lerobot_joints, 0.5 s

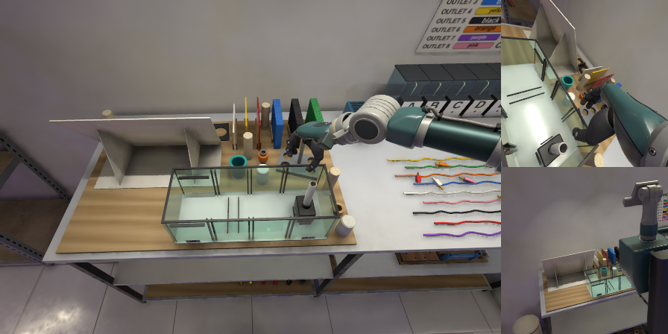R joints 90 59 -106 105 84 -36 15, 543 -136 211, -7 13 -99, 81 58 2, 49, tips 15 15 124, 24 79 125, 6 79 125, -10 41 67, -21 39 60. Torso joints 772. Base. Head 0 52. Camera 129 -4 707, 62 0 -79, 0 -100 0
{"j1.pos": 89.9, "j2.pos": 58.5, "j3.pos": -105.6, "j4.pos": 105.4, "j5.pos": 84.2, "j6.pos": -36.2, "j7.pos": 15.4, "grip.pos": 51, "thumb_x.pos": 15.2, "thumb_y.pos": 14.9, "thumb_z.pos": 124.3, "index_x.pos": 23.8, "index_y.pos": 79.3, "index_z.pos": 125.3, "middle_x.pos": 6.0, "middle_y.pos": 79.3, "middle_z.pos": 125.0, "ring_x.pos": -9.8, "ring_y.pos": 40.6, "ring_z.pos": 66.5, "little_x.pos": -21.0, "little_y.pos": 38.8, "little_z.pos": 59.9, "t1.pos": 771.9, "forward.pos": 0.0, "left.pos": 0.0, "turn_left.pos": 0.0, "pan.pos": -0.1, "tilt.pos": 51.7}

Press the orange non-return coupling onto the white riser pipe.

{"j1.pos": 86.5, "j2.pos": 48.5, "j3.pos": -103.5, "j4.pos": 100.5, "j5.pos": 58.6, "j6.pos": -42.6, "j7.pos": 56.0, "grip.pos": 52, "thumb_x.pos": 15.3, "thumb_y.pos": 14.5, "thumb_z.pos": 124.3, "index_x.pos": 23.8, "index_y.pos": 79.5, "index_z.pos": 125.2, "middle_x.pos": 5.9, "middle_y.pos": 79.5, "middle_z.pos": 125.0, "ring_x.pos": -9.8, "ring_y.pos": 40.6, "ring_z.pos": 65.9, "little_x.pos": -20.7, "little_y.pos": 38.7, "little_z.pos": 60.0, "t1.pos": 771.3, "forward.pos": 0.0, "left.pos": 0.1, "turn_left.pos": 0.0, "pan.pos": -0.1, "tilt.pos": 51.7}
